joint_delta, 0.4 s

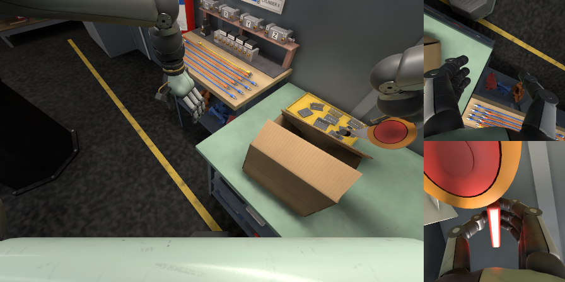R joints -34 142 4 119 -77 -33 144, 486 -620 268, 30 -85 -43, 95 26 15, 16, tips 0 -18 144, 23 16 147, 0 15 146, -23 15 146. L joints 122 19 -121 95 -66 32 46, 543 94 208, -6 -5 -100, 47 88 -7, 92, tips 0 56 145, 23 -54 147, 0 -54 147, -23 -54 147. Torso joints 708. Base. Head 0 55. Camera 128 -2 624, 57 0 -82, 0 -100 0

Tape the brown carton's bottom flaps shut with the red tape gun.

R553449549552557381416485t500533481i500481492m500481492r500483493 L501501500501500500500501t500500500i500500500m500500500r500499500 B500500500
